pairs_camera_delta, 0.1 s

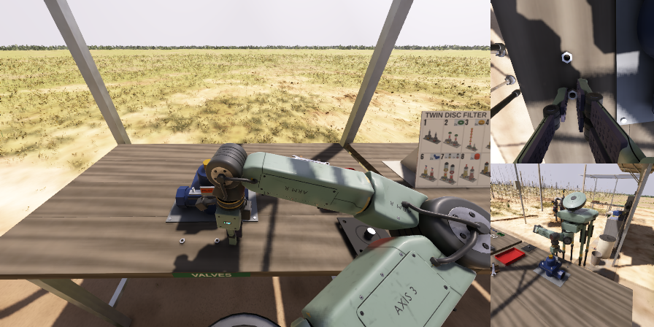R -33 203 461, 0 81 58, 14 -58 81, 12. Base. Camera 464, 0 -81 -58

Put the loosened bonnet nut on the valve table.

position x=+0 y=+11 z=+8 rotation rx=+0.0 ry=-2.9 rz=-2.0 grip=-4 | base forward=+0 left=+0 turn_left=+0.0
